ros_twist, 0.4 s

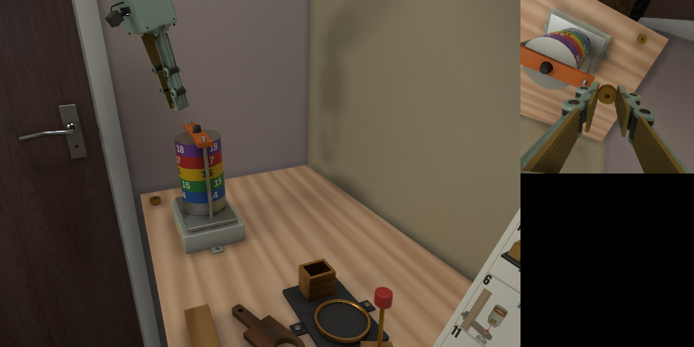R 520 862 1105, 22 7 -97, -31 95 0, 29. Camera 408 -43 1273, 31 87 -39, 94 -35 -3

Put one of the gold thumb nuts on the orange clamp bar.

twist: {linear: {x: 0.039, y: -0.086, z: -0.029}, angular: {x: 0.00, y: 0.00, z: 0.69}}
gripper: {position: 0.025}
